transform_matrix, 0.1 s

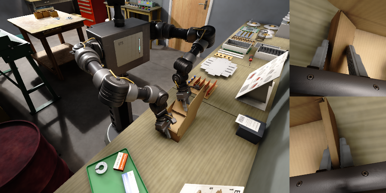R 576 -99 24, 42 7 -91, 17 -99 0, 9. L 536 116 63, 46 -5 -89, 18 -97 14, 36. Base. Camera 861 -543 776, -55 50 -66, 68 73 -1
right matrix: 0.892 0.171 0.418 0.576 0.155 -0.985 0.071 -0.099 0.424 0.002 -0.906 0.024; gripper: 0.009
left matrix: 0.872 0.177 0.456 0.536 0.223 -0.974 -0.047 0.116 0.435 0.143 -0.889 0.063; gripper: 0.036
base: 0.000 0.000 0.000

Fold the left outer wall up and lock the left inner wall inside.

right matrix: 0.882 0.184 0.435 0.577 0.164 -0.983 0.083 -0.099 0.443 -0.001 -0.897 0.012; gripper: 0.008
left matrix: 0.881 0.180 0.438 0.537 0.168 -0.984 0.067 0.120 0.443 0.014 -0.896 0.038; gripper: 0.026
